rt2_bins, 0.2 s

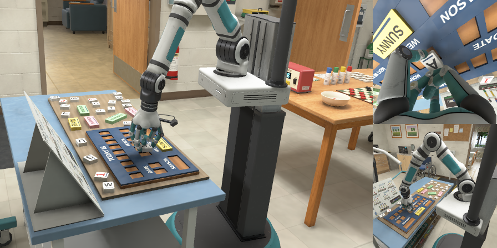R 488 218 67, 8 -8 -99, 99 14 7, 35, tips 0 -38 147, -20 7 93, 12 16 148, -11 16 147, 13 4 122. Base. Camera 806 1489 684, -33 -87 -37, -94 33 7

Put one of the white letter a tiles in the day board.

0 128 127 127 128 128 128 222 128 128 128 128 128 128 128 128 128 128 128 128 128 128 128 128 128 128
